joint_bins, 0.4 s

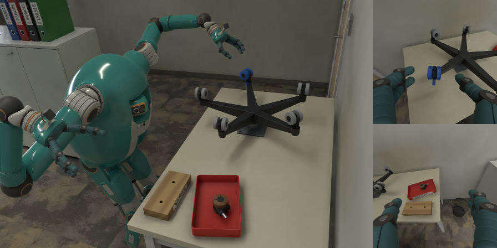R joints -8 57 99 131 -76 99 -76, 255 -497 311, 86 9 -50, 2 -99 -13, 126, tips 0 -75 146, 12 74 147, -12 74 147. L joints 124 133 -97 120 -63 44 -109, 455 432 260, 74 -33 -58, -42 -91 -3, 79, tips 0 49 145, 12 -47 146, -12 -48 147. Torso joints 435. Base. Camera 784 -1029 796, -34 78 -53, 94 34 -9

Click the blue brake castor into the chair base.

done
